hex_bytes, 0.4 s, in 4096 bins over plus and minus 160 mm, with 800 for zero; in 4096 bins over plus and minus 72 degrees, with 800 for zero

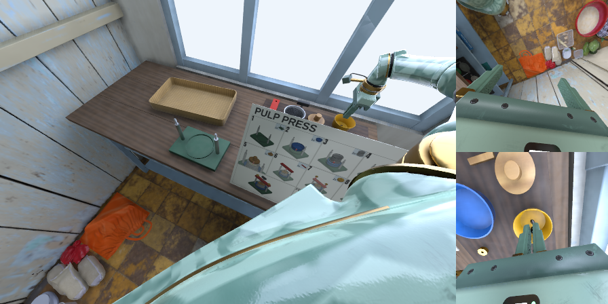R 518 475 489, -1 100 -1, 40 2 92, 5. L -599 226 -123, 0 100 0, -88 0 -47, 110. Base. Head -28 58. Camera 556, 0 85 53, 100 0 0

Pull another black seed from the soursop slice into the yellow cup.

8087F8946800800800F1F800800800800800800000800800800800800
